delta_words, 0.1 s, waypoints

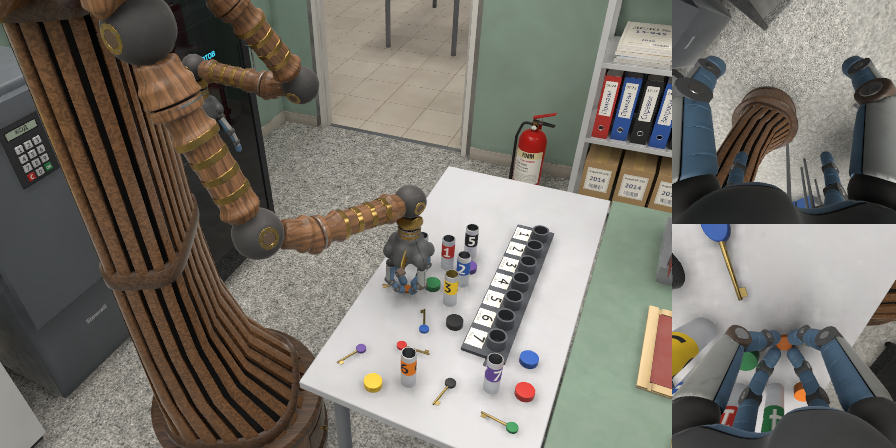R 128 1115 1155, 0 100 0, -49 0 87, 21, tips 0 -20 179, 20 0 179, 0 20 179, -20 0 179. L -506 990 1784, 0 100 0, 37 0 93, 195, tips 0 110 179, 110 0 179, 0 -110 179, -110 0 179. Base. Camera 1937, -4 61 79, 100 6 0

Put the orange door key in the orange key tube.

R left 1 down 5 tipaway 0 open 1t500500500i500500500m500500500r500500500 L right 0 cw 1
